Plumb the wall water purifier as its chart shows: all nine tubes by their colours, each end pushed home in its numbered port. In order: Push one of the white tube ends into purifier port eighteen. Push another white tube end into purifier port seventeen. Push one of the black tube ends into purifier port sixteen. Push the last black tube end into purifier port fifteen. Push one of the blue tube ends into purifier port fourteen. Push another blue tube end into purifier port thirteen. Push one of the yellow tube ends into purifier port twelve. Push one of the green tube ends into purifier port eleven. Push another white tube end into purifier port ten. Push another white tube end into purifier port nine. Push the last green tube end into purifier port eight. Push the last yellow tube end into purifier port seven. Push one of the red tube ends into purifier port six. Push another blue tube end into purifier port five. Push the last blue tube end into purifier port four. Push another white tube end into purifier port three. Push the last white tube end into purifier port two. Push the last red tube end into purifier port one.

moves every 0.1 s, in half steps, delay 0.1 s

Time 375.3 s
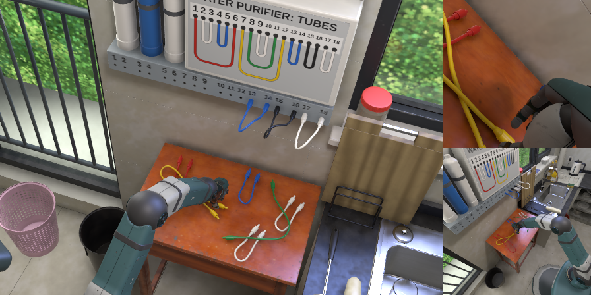C552 R516908514509599493541502591012t515528624i515566625m506543574e467796434

R501516498500500500500
R501514498
hold
hold
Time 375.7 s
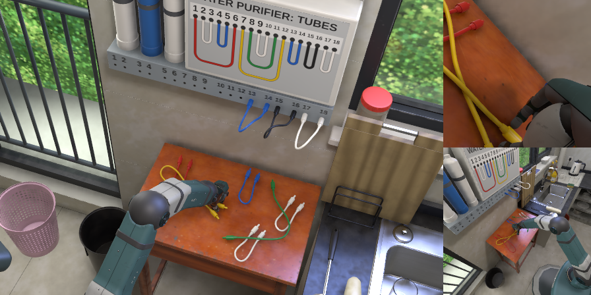C552 R517911514509599494541502591012t515528624i515565625m506543574e468798435

hold
Rt500504500i500496500
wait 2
Rt500503500i501495500
hold
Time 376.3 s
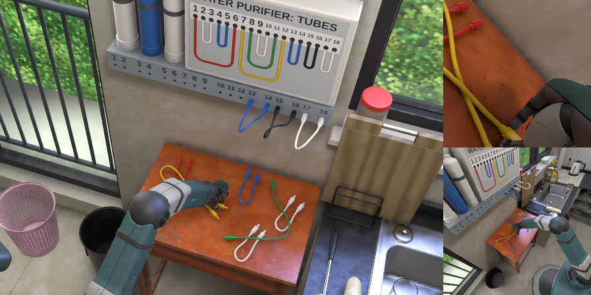C552 R517911515510599494541502591008t515531624i515564625m506543574e468798435

Rt500503500i501495500
Ri501494500
Rt500503501i501493500
Rt500501500i501495499
